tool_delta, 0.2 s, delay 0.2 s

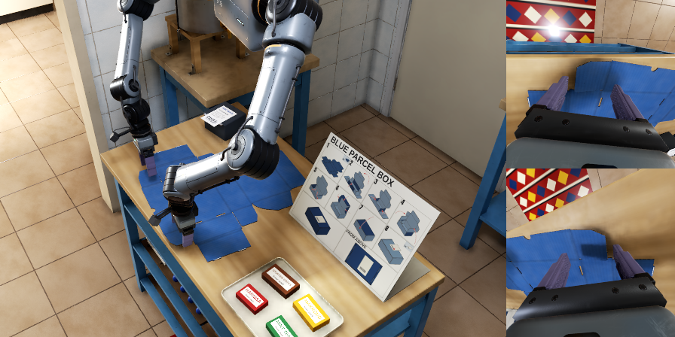R -359 1235 1443, 10 97 -20, -42 22 88, 80. L -217 1235 1148, -9 97 20, -43 -22 87, 80. Base. Camera 1282, 0 65 76, 100 0 0

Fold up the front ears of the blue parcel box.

R500496513525500500500 L500503513475500500500 B500500500
